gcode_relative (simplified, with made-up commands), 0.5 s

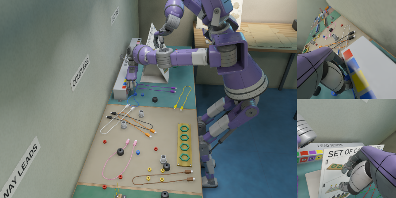R 414 -145 249, 1 0 -100, 64 -77 0, 20, tips 15 29 124, 24 65 126, 6 65 125, -10 40 66. L 574 36 52, -3 0 -100, 1 -100 0, 11, tips 15 -34 124, 24 -63 126, 4 -57 124, -10 -40 66. Base. Camera 317 1341 966, 9 -79 -60, -99 -11 -1

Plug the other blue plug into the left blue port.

T2 G91 G1 X-21.3 Y0.1 Z22.0 A0.0 B0.0 C0.0 S23.2
T2 M100 (thumb) 1.9 -0.4 0.7
T2 M100 (index) 0.7 -1.0 -0.8
T2 M100 (middle) 0.1 -0.9 -0.6
M100 (base) 0.8 -0.1 0.0
